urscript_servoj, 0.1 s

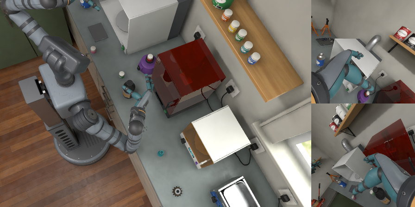R joints 39 38 28 131 -80 90 -98, 328 -142 1238, -4 98 -21, 100 5 6, 96, tips 15 -12 123, 21 106 124, 4 106 125, -13 107 122, -28 104 102. L joints 42 128 25 121 108 -72 124, 322 240 1373, 79 -46 -40, -50 -86 -1, 96, tips 15 12 123, 24 -105 124, 6 -106 125, -10 -40 68, -22 -39 63. Torso joints 712. Camera 51 -564 2347, 26 25 -93, 88 -45 13
servoj([0.6890, 0.6645, 0.4900, 2.2910, -1.3906, 1.5697, -1.7099]) # right
rq_move(0) # right
set_thumb([0.015, -0.012, 0.123]) # right
set_index([0.021, 0.106, 0.124]) # right
set_middle([0.004, 0.106, 0.125]) # right
set_ring([-0.013, 0.107, 0.122]) # right
set_little([-0.028, 0.104, 0.102]) # right
servoj([0.7311, 2.2327, 0.4428, 2.1166, 1.8786, -1.2595, 2.1713]) # left
rq_move(0) # left
set_thumb([0.015, 0.012, 0.123]) # left
set_index([0.024, -0.105, 0.124]) # left
set_middle([0.006, -0.106, 0.125]) # left
set_ring([-0.010, -0.040, 0.068]) # left
set_little([-0.022, -0.039, 0.063]) # left
set_torso([0.712])

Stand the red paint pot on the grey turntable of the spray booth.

servoj([0.7182, 2.2398, 0.4480, 2.1199, 1.8782, -1.2491, 2.1766]) # left
set_thumb([0.015, 0.009, 0.124]) # left
set_index([0.024, -0.100, 0.125]) # left
set_middle([0.006, -0.103, 0.125]) # left
set_ring([-0.010, -0.040, 0.066]) # left
set_little([-0.021, -0.039, 0.061]) # left
